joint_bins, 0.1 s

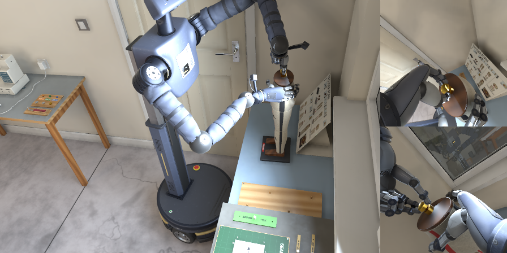R joints 47 16 -78 98 -15 -29 148, 509 191 480, 4 98 -20, 100 -4 0, 96, tips 15 -23 117, 21 117 118, 4 118 118, -13 118 114, -28 114 95. L joints 118 24 -124 96 104 -103 170, 506 209 544, 7 1 -100, 30 -95 1, 21, tips 14 -29 124, 24 -65 125, 6 -66 125, -10 -43 56, -22 -42 50. Torso joints 864. Base. Camera 831 -1106 1477, -42 61 -68, 88 44 -15

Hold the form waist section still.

128 128 128 128 128 128 128 255 128 128 128 128 128 128 128 128 128 128 128 128 128 128 128 126 128 129 122 131 126 121 16 128 121 125 128 131 127 127 132 126 128 128 128 128 128 129 128 128 128 128
